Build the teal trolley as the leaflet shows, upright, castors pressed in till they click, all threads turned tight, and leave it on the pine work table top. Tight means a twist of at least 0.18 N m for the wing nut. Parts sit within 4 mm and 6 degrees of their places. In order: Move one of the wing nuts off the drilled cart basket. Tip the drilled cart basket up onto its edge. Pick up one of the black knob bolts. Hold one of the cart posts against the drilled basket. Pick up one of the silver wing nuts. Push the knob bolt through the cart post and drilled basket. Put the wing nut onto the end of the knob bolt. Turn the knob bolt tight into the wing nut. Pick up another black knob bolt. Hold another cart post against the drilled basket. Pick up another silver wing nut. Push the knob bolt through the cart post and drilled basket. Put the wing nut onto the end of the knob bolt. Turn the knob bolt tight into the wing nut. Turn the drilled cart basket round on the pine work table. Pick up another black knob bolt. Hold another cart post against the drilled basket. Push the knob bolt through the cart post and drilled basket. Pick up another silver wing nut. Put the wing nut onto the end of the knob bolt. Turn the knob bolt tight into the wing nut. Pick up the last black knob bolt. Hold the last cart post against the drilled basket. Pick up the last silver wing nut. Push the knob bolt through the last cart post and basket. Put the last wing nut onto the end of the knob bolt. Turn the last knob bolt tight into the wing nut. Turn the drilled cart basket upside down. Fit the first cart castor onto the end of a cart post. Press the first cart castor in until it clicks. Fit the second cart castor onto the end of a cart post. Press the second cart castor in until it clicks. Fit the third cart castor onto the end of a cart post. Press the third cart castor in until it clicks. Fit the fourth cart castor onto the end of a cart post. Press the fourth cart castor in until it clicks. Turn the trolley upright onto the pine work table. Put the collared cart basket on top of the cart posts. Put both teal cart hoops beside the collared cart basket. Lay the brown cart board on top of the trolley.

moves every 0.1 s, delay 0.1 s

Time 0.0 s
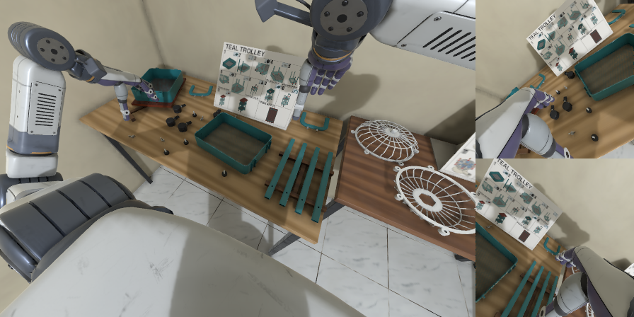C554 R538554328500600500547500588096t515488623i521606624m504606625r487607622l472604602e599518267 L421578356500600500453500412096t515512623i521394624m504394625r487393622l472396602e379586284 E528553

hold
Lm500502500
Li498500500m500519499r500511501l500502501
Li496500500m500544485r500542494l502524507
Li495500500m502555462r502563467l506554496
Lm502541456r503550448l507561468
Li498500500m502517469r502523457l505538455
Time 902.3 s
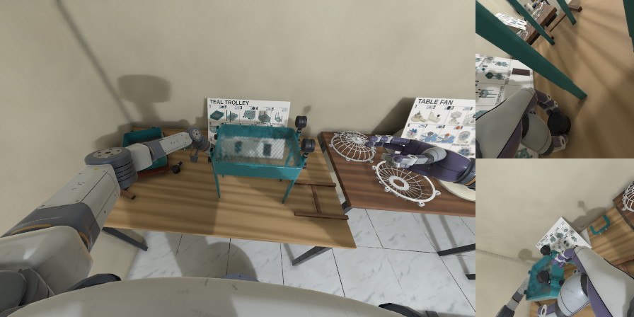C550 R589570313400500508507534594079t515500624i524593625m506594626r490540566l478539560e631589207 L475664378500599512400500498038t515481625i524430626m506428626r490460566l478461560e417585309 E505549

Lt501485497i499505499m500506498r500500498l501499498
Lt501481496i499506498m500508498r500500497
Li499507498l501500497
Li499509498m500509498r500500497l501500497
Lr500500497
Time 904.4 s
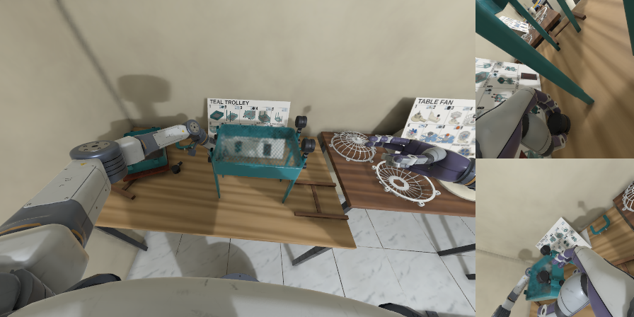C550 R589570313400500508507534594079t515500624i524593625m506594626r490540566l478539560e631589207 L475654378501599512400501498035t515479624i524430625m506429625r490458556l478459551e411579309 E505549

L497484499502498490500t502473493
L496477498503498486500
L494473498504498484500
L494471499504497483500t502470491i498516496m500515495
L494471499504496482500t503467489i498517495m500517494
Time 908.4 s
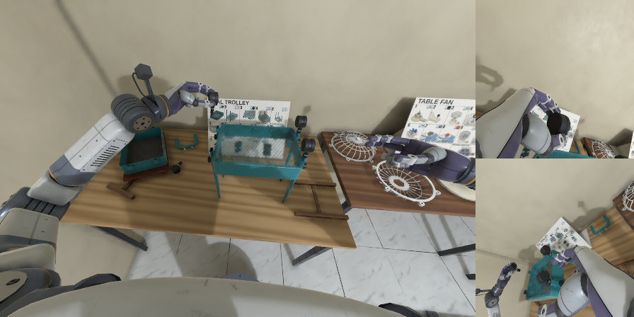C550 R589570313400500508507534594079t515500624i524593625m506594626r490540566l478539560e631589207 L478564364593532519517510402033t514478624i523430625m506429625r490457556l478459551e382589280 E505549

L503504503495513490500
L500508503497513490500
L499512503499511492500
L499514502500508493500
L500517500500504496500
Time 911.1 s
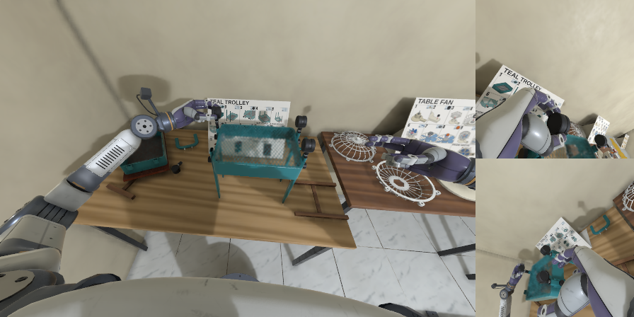C550 R589570313400500508507534594079t515500624i524593625m506594626r490540566l478539560e631589207 L479578365599511496496498400033t514478624i523430625m506429625r490457556l478459551e384595278 E505549

L500503500
hold
L500502500
hold
hold
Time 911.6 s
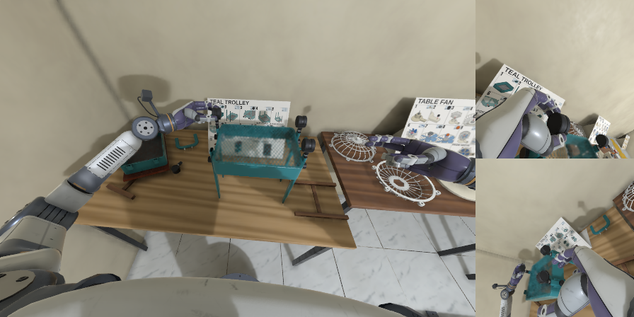C550 R589570313400500508507534594079t515500624i524593625m506594626r490540566l478539560e631589207 L479579365599511496496498400033t514478624i523430625m506429625r490457556l478459551e384596277 E505549

Lt506464487i498519494
hold
hold
hold
L500501500
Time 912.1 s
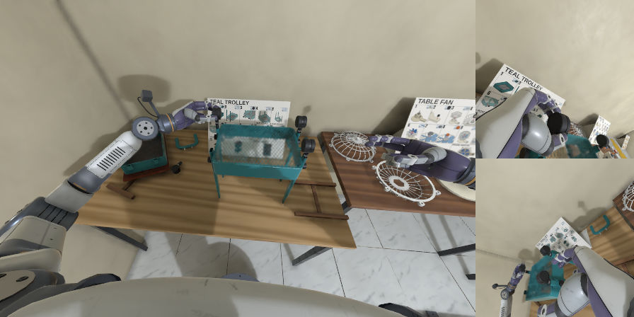C550 R589570313400500508507534594079t515500624i524593625m506594626r490540566l478539560e631589207 L479579365599511496496498400033t516478624i524430625m506429625r490457556l478459551e384596277 E505549

L500502500t503471491i497516495m500514495r499500499
L500504500t502474493i497514496m501513496
L500505500
L500506500
L500506500
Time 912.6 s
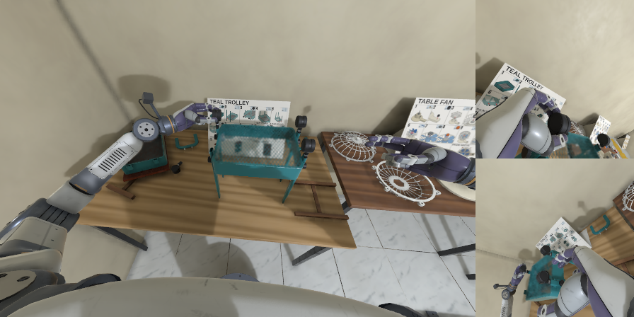C550 R589570313400500508507534594079t515500624i524593625m506594626r490540566l478539560e631589207 L479581365599511496496498400034t515479625i523430625m507429625r489457556l478459551e384597277 E505549

L500505500
L500503500
Lt503472492i499514496m499512496
hold
Lt503470491i499515496m499513496
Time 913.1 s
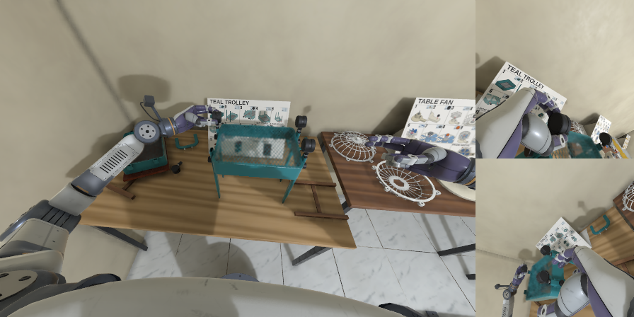C550 R589570313400500508507534594079t515500624i524593625m506594626r490540566l478539560e631589207 L479583365599511496496498400034t515479625i523430625m507429625r489457556l478459551e385598276 E505549

hold
hold
hold
hold
Lt502478494i498511497m500510497
Lt500492499i499504499m500504499
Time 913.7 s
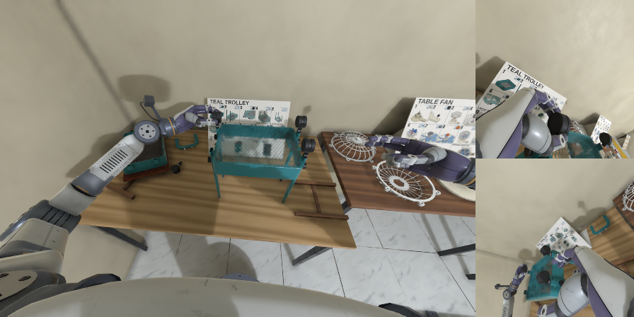C550 R589570313400500508507534594079t515500624i524593625m506594626r490540566l478539560e631589207 L479583365599511496496498400034t515479625i524430625m507429625r489457556l478459551e385598276 E505549

Lt500501500i500499500m500499500
Lt500503500i500497500m500497500
Lt500504500i500495500m500495500
Lt500507500i500491500m500491500r500502504l501501504
Lt500505500i500494500m500494500r500501503l500501503
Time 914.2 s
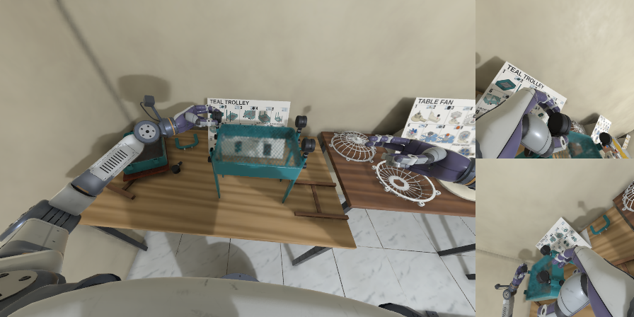C550 R589570313400500508507534594079t515500624i524593625m506594626r490540566l478539560e631589207 L479583365599511496496498400043t515483625i524426625m507425625r489457556l478459551e385598276 E505549

Lt500502500r500502506l501502506
Ll500501503
hold
L499498500r500500502l501500502
L497494500l501500502
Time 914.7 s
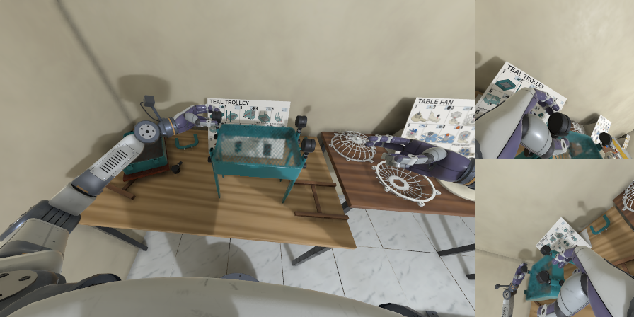C550 R589570313400500508507534594079t515500624i524593625m506594626r490540566l478539560e631589207 L479583365599511496496498400051t515486625i524421625m507420625r490460563l478461557e385598276 E505549

L495490500r500500502
L496484500r500500502l500500502
L497480500r500500502e493486505
L498481500
L499487500
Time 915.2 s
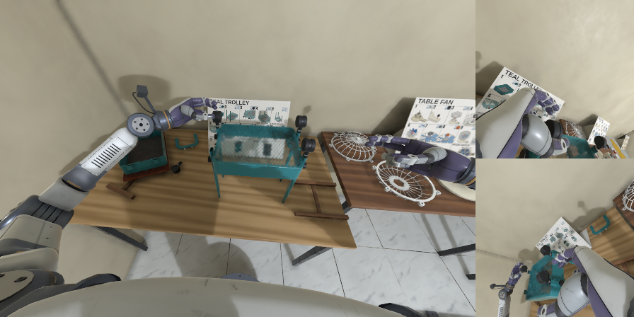C550 R589569313400500508507534594079t515500624i524593625m506594626r490540566l478539560e631588207 L477574365599511496496498400051t515486625i524421625m507420625r490460566l478461560e382592278 E505549

L500493500
hold
hold
hold
L500500500500500502500t500488500i500512500m500512500
L501499500500500505500
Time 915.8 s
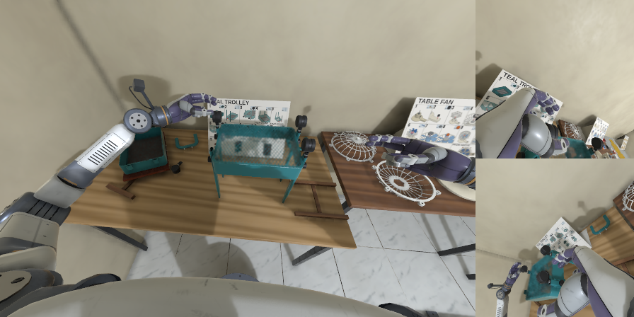C550 R589569313400500508507534594079t515500624i524593625m506594626r490540566l478539560e631588207 L477572365599512496496498400050t515486625i524421625m507420625r490460566l478461560e382591278 E505549

L502498500500500509500t500488500i500512500m500513500
L502497500501501513500t500496499i500502500m499502499
L501496500501501515500t501485496i499507498m499507497r500500498l501500498
L502496500501500517500t500497499i500502499m500503499r501500500l501500500
L502495500501500518500t501486496i499508498m500508498r500500499l501500499
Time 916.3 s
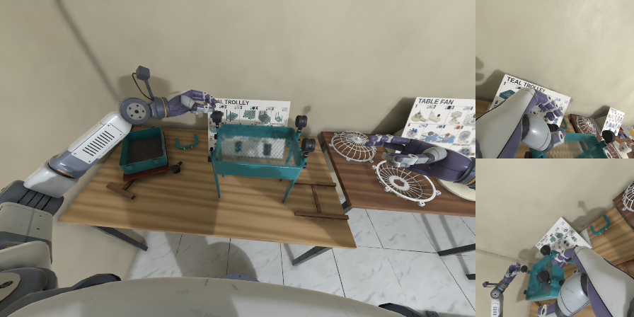C550 R589569313400500508507534594079t515500624i524593625m506594626r490540566l478539560e631588207 L478572365594533496496498400016t516467623i523436624m506436624r490460565l479461559e380585282 E505549

L503495500501501517500t499503502i500500501m500500502r500500501l500500501
L503496500501501517500t500495499i500502500m500502500r499500500l500500499
L503497500501500517500t499507502i501496501m500497501r500500501l500500501
L503496499502500517500t500504501i501499501m500499501
L503496499502501517500
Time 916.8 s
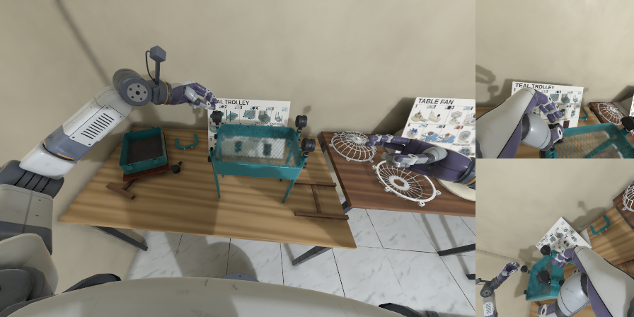C550 R589569313400500508507534594079t515500624i524593625m506594626r490540566l478539560e631588207 L478571365577564496496500400015t515467624i524437625m506437625r490460566l479461559e383574291 E505549

L504496500501501517500t500502501
L504496501501500518500
L504497500501501518500
L504497499501501517500
L504497499501500517500
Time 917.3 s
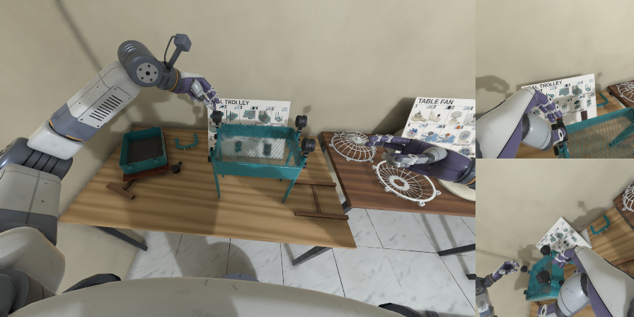C550 R589569313400500508507534594079t515500624i524593625m506594626r490540566l478539560e631588207 L479570365555583497494500400017t515469625i524438626m506437626r490460566l479461560e389568298 E505549

L504497500501500517500
L504497500501501518500
L504497500501501518500e517480514
L504497500502500517500e516481512
L504498500502500517500e518482512
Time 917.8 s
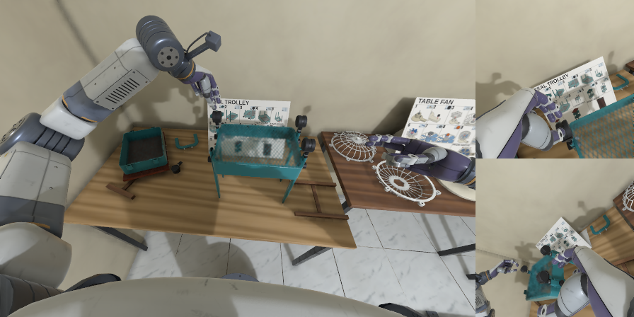C550 R589569313400500508507534594079t515500624i524593625m506594626r490540566l478539560e631589207 L480569365526597498494500400017t515469625i524438626m506437626r490460566l479461560e397559306 E505549

L504499499501501516500
L503501499500501514500
L502504500501500510500
L502507500501500506500
L501507500
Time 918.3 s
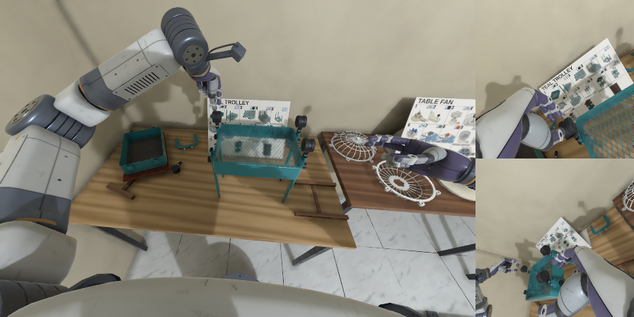C550 R589570313400500508507534594079t515500624i524593625m506594626r490540566l478539560e631588207 L481570365501600500493500400017t515469625i524438626m506437626r490460566l479461560e406552311 E505549

L500506500
hold
L500501500
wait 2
L500502500
L500503500
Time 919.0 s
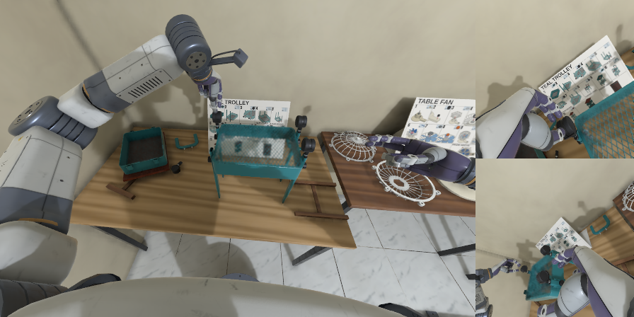C550 R589569313400500508507534594079t515500624i524593625m506594626r490540566l478539560e631588207 L481572365500600500493500400017t515469625i524438626m506437626r490460566l479461560e406552311 E505549

L500505500
L500506501500501500500
L500507501
L500506500
L500506500
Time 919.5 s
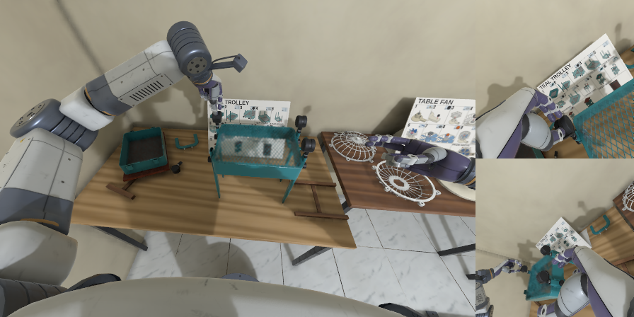C550 R589569313400500508507534594079t515500624i524593625m506594626r490540566l478539560e631589207 L481574365500600500492500400017t515469625i524438626m506437626r490460566l479461560e405554311 E505549

L500506500
L500507500
L500508500499500501500
L500510500
L500512500i499499500
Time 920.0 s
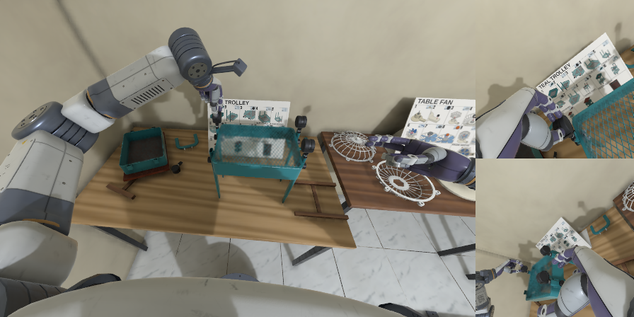C550 R589569313400500508507534594079t515500624i524593625m506594626r490540566l478539560e631589207 L481576365500600501492501400018t515470625i524438625m506436626r490460566l479461560e405555311 E505549

L499514500m500502499
L499516500t501499500m500503499
L499516500
L499517501m500504499
Lt501496499i500501500m500503499
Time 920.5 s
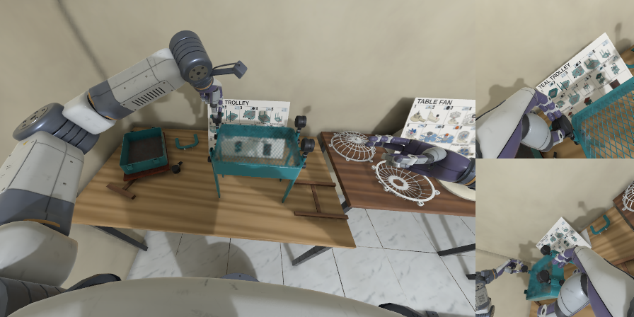C549 R589570313400500508507534594079t515500624i524593625m506594626r490540566l478539560e630589208 L481577365500600502492502400020t514470624i523436625m506435626r490460566l479461560e405556312 E505549

Lt501492498i500503499m500505498r500500498l500500498
Lr500500497
Ll501500497
Lr500500497
Lr500499498l500499498
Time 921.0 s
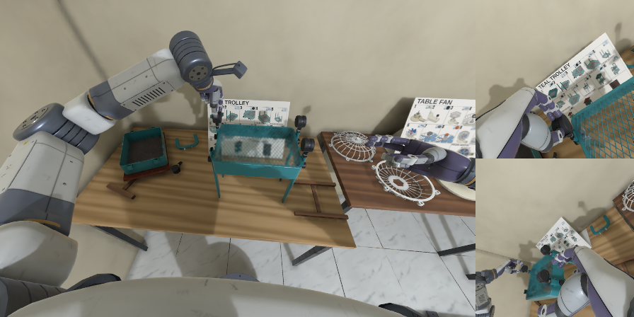C549 R589569313400500508507534594079t515500624i524593625m506594626r490540566l478539560e630589208 L481577366501600502492502400020t514469624i524436625m507434625r490460563l479461557e405556312 E505549

L499514501
L499512501
L499508501
L499503501
L499499501
L499494500
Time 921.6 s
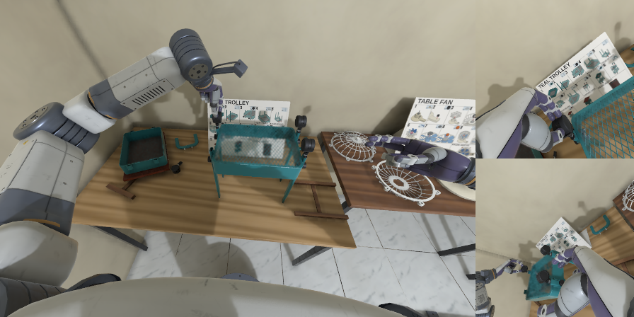C550 R589569313400500508507534594079t515500624i524593625m506594626r490540566l478539560e631589207 L481576365500600500492500400019t514469624i524437625m507434625r490459561l478460556e405555311 E505549

L499490500m500504499
L500490500
L500492500t500506502i500498501m500498501r500501505l501501504
L500495500m500498501e499494500
L500497500r500501503
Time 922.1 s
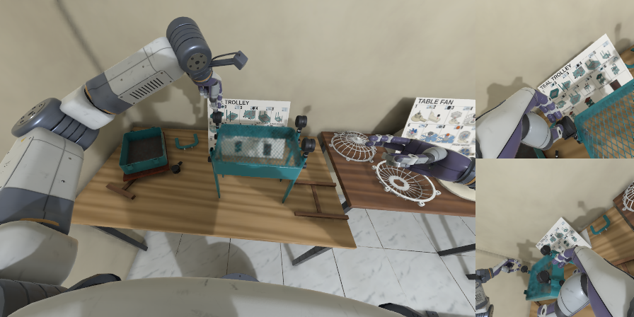C550 R589569313400500508507534594079t515500624i524593625m506594626r490540566l478539560e631588207 L481572365500600500492500400010t515464623i523439625m506439624r490459562l479460556e406553312 E505549

L500499500r500500501l500500501
hold
hold
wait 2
L500495500
L500489500
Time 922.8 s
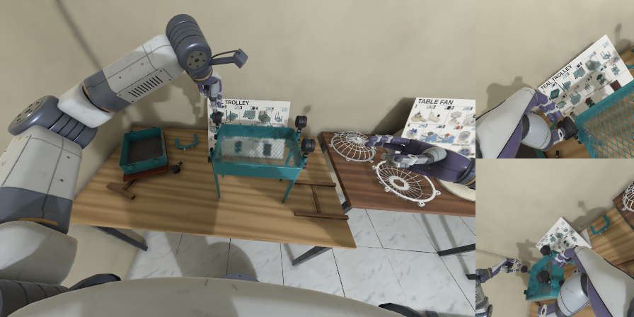C550 R589570313400500508507534594079t515500624i524593625m506594626r490540566l478539560e631589207 L481571365500600500492500400017t515469625i523437625m506437625r490460566l479461560e406552312 E505549

L500483500
L500480500
L500483500
L500488500
L500493500
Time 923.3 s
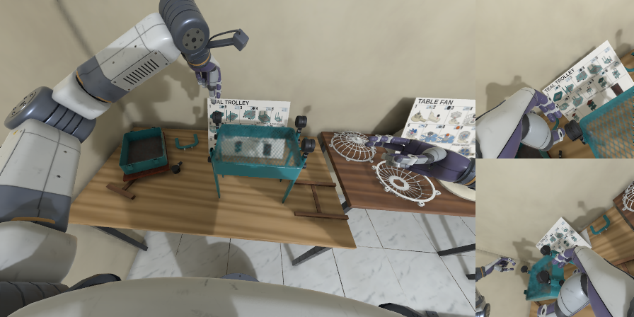C550 R589570313400500508507534594079t515500624i524593625m506594626r490540566l478539560e631589207 L481563365500600500492500400017t515469625i523437625m506437625r490460566l479461560e408548312 E505549

hold
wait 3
R502500500 B500501500
R503500500 L500500500 B500503500
R504500500 B500504500
R504500500 B500505500
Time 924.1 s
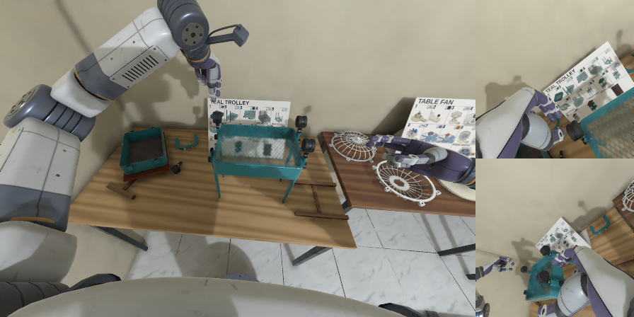C550 R590570313400500508507534594079t515500624i524593625m506594626r490540566l478539560e630589207 L481562365500600500492500400017t515469625i523437625m506437625r490460566l479461560e408547312 E505549

R506500499 B500506500
R508500499 B500507500
R509500499 B500508500
R509499500 B500510500
R510499500 B500511499
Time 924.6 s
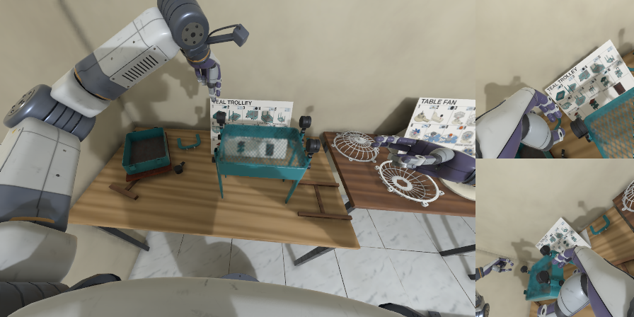C550 R594570312400500508507534594079t515500624i524593625m506594626r490540566l478539560e630589207 L481562365500600500492500400017t515469625i523437625m506437625r490460566l479461560e407547312 E505549

R511500499 B500512499
R513501499 B500512500
R514500499 B500513500
R514500499 B500514500
R514500499 B500515500
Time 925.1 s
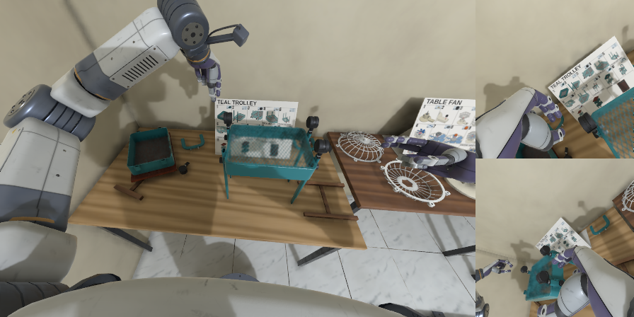C550 R600570312400500508507534594079t515500624i524593625m506594626r490540566l478539560e631589208 L481562365500600500492500400017t515469625i523437625m506437625r490460566l479461560e408547312 E505549

R515500499 B500515500
R516500498 B500515499
R517500498e503495501 B500516499
R517500499 B500517500
R517500499 B500517500
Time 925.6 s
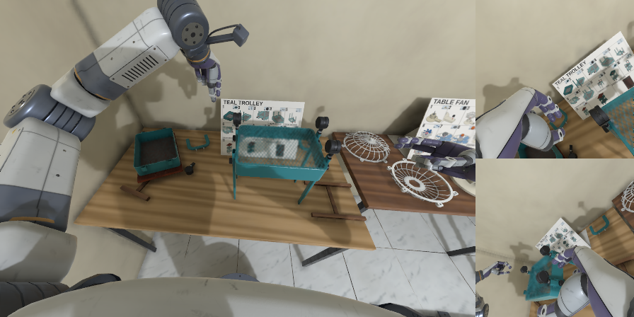C550 R609569311400500508507534594079t515500624i524593625m506594626r490540566l478539560e631588209 L481562365500600500492500400017t515469625i523437625m506437625r490460566l479461560e408547312 E505549

R516499499 B500516500
R517500499 B500517499
R517501498 B500517499
R516500498 B500516500
R515499499 B500515500
